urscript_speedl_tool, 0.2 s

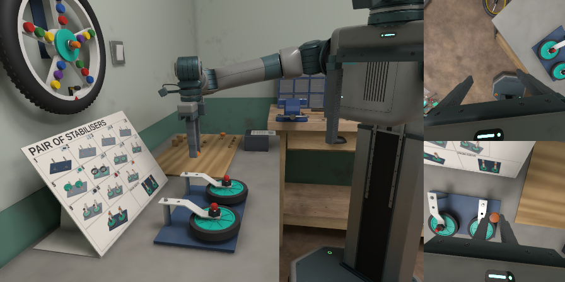R -67 296 853, 1 100 1, 23 -1 97, 28. L 243 138 401, 0 100 0, -72 0 70, 128. Base. Camera 442, -1 29 96, 100 4 0

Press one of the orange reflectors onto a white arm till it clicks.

speedl(in_tool([-0.017, -0.275, -0.006, 0.00, 0.00, 0.00]), a=5) # right
rq_move(254) # right
speedl(in_tool([0.000, 0.000, 0.000, 0.00, 0.00, 0.00]), a=5) # left
rq_move(0) # left
set_base([0.000, 0.000, 0.00])
